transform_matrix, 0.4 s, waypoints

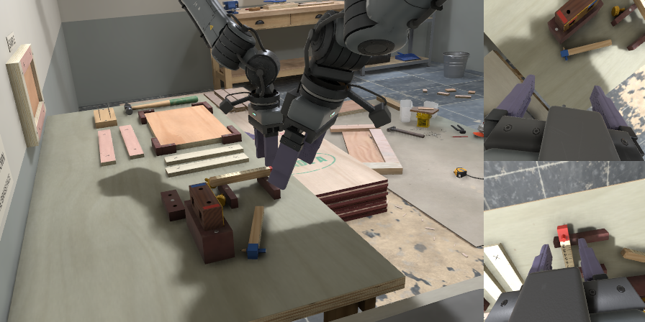R 120 -131 71, 0 0 -100, -4 100 0, 46. L 189 201 190, 25 -27 -93, -73 -68 0, 94. Base. Camera 445 822 482, -25 -89 -38, -96 29 -6
right matrix: -0.999 -0.038 0.002 0.120 -0.038 0.999 -0.002 -0.131 -0.002 -0.003 -1.000 0.071; gripper: 0.046
left matrix: 0.635 -0.732 0.246 0.189 -0.682 -0.681 -0.265 0.201 0.362 0.001 -0.932 0.190; gripper: 0.094
base: 0.000 0.000 0.000

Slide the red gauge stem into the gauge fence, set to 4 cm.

right matrix: -1.000 -0.025 0.001 0.121 -0.025 1.000 -0.003 -0.130 -0.001 -0.003 -1.000 0.039
left matrix: 0.635 -0.732 0.246 0.189 -0.682 -0.681 -0.266 0.201 0.362 0.001 -0.932 0.190
